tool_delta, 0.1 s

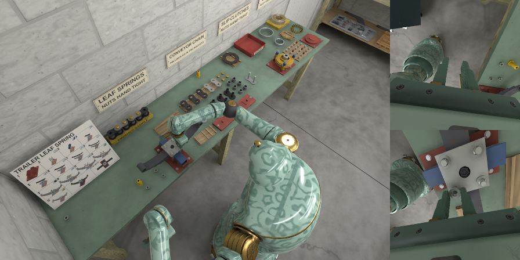R -86 1133 610, 0 100 0, -63 0 78, 23. L -124 1023 154, 0 100 0, -68 0 73, 27. Base. Camera 1268, 0 85 53, 100 0 0

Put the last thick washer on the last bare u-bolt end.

R500500506500500500478 L500500500 B500500500
